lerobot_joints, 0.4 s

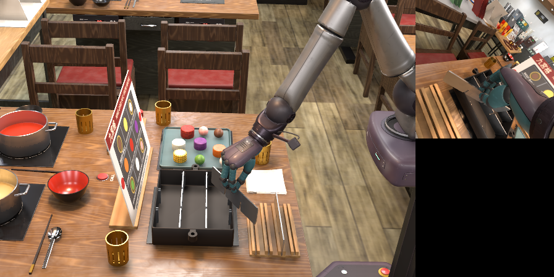R joints -1 36 9 116 -39 -18 16, 543 143 149, 14 4 -99, 84 53 14, 0, tips 15 39 123, 23 53 125, 6 53 124, -10 42 56, -22 42 51. Torso joints 698. Base. Camera 647 1340 1060, -2 -84 -54, -100 1 3
{"j1.pos": -1.5, "j2.pos": 36.1, "j3.pos": 9.2, "j4.pos": 115.8, "j5.pos": -39.0, "j6.pos": -17.5, "j7.pos": 15.7, "grip.pos": 0, "thumb_x.pos": 14.6, "thumb_y.pos": 39.5, "thumb_z.pos": 123.4, "index_x.pos": 23.0, "index_y.pos": 52.8, "index_z.pos": 125.3, "middle_x.pos": 5.6, "middle_y.pos": 53.3, "middle_z.pos": 124.4, "ring_x.pos": -10.5, "ring_y.pos": 42.0, "ring_z.pos": 56.1, "little_x.pos": -21.9, "little_y.pos": 41.6, "little_z.pos": 51.2, "t1.pos": 698.1, "forward.pos": 0.0, "left.pos": 0.0, "turn_left.pos": 0.0}

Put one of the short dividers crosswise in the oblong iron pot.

{"j1.pos": 18.4, "j2.pos": 43.7, "j3.pos": 28.1, "j4.pos": 106.5, "j5.pos": -91.1, "j6.pos": -13.4, "j7.pos": 42.6, "grip.pos": 0, "thumb_x.pos": 16.0, "thumb_y.pos": 51.4, "thumb_z.pos": 119.1, "index_x.pos": 21.6, "index_y.pos": 46.1, "index_z.pos": 122.7, "middle_x.pos": 5.4, "middle_y.pos": 48.2, "middle_z.pos": 121.9, "ring_x.pos": -10.7, "ring_y.pos": 42.2, "ring_z.pos": 55.7, "little_x.pos": -21.2, "little_y.pos": 40.7, "little_z.pos": 52.0, "t1.pos": 699.0, "forward.pos": 0.0, "left.pos": 0.0, "turn_left.pos": 0.0}
